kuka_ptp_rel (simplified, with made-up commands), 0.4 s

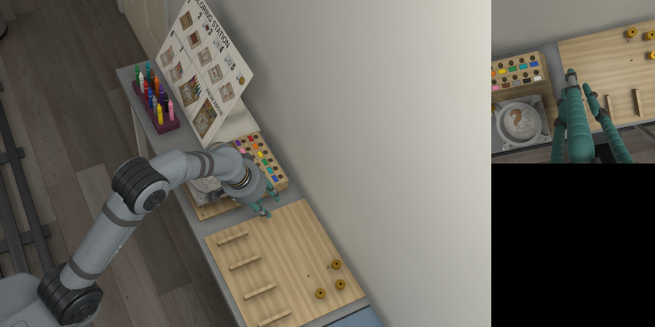R joints -16 -1 38 87 -24 35 -12, 741 170 951, 45 1 -89, 47 -85 23, 42. Torso joints 739. Base. Camera 287 -559 2295, 27 52 -81, 91 -41 4

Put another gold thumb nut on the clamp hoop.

PTP_REL {A1 7.81, A2 1.07, A3 -1.36, A4 5.10, A5 4.69, A6 -5.84, A7 -5.76}
